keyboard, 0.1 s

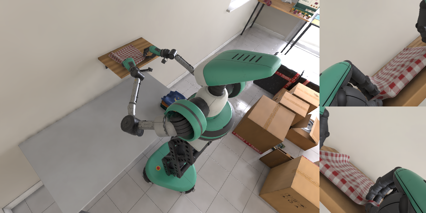R -15 825 1083, -58 78 23, -73 -62 30, 3, tips 15 41 122, 21 59 125, 4 60 125, -12 57 121, -27 59 110. L -135 824 956, -30 78 55, 37 62 -69, 0, tips 16 -36 125, 21 -51 126, 4 -52 125, -13 -48 122, -28 -50 109. Base. Camera 1225, 9 80 59, 99 -11 0

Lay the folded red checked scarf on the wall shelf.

R> r2 z16 thumb 0 3 0 index 0 -4 0 middle 0 -5 0 ring 0 -2 0 L> d1 r2 s1 z6 thumb 0 -3 1 index 0 5 -1 middle 1 4 0 ring 0 4 0 little 3 6 -1
